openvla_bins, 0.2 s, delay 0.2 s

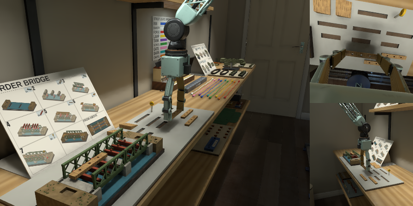R 84 37 1091, -1 96 30, 45 -26 85, 128. Camera 430, 0 -96 -29

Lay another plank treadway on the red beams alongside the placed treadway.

110 124 89 128 128 128 182
